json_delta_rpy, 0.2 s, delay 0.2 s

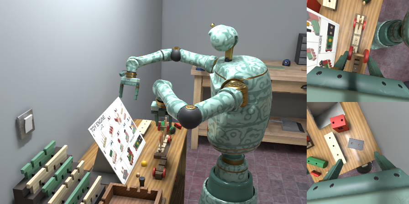R 629 -243 175, 11 32 -94, 93 -36 -1, 94. L 393 160 181, -3 -23 -97, -99 15 0, 55. Base. Camera 353 1618 843, 6 -93 -35, -100 -7 1

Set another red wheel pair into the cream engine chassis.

{"left": {"position": {"x": -0.3, "y": -20.8, "z": -25.1}, "rotation": {"roll": 0.2, "pitch": -0.1, "yaw": 0.0}, "grip": 0.41}}
